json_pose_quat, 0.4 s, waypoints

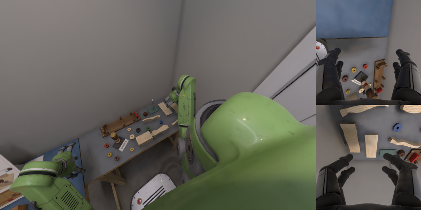R 444 -425 160, 39 -7 -92, 8 100 -4, 71, tips 18 -44 147, 18 44 146, -18 43 146, -18 -44 146. L 446 217 145, 49 3 -87, 87 -9 48, 126, tips 18 74 147, 18 -74 147, -18 -74 147, -18 74 147. Base. Camera 94 -46 727, 52 -38 -77, -59 -81 0
{"right": {"position": [0.444, -0.425, 0.160], "rotation": [0.198, 0.036, 0.979, -0.028], "gripper": 0.071, "thumb": [0.018, -0.044, 0.147], "index": [0.018, 0.044, 0.146], "middle": [-0.018, 0.043, 0.146], "ring": [-0.018, -0.044, 0.146]}, "left": {"position": [0.446, 0.217, 0.145], "rotation": [0.160, 0.711, 0.657, 0.193], "gripper": 0.126, "thumb": [0.018, 0.074, 0.147], "index": [0.018, -0.074, 0.147], "middle": [-0.018, -0.074, 0.147], "ring": [-0.018, 0.074, 0.147]}, "base": [0.000, 0.000, 0.000]}

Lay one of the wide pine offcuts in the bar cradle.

{"right": {"position": [0.444, -0.428, 0.108], "rotation": [0.198, 0.036, 0.979, -0.030], "gripper": 0.072, "index": [0.018, 0.043, 0.146], "ring": [-0.018, -0.043, 0.146]}, "left": {"position": [0.445, 0.217, 0.095], "rotation": [0.161, 0.711, 0.657, 0.193]}}
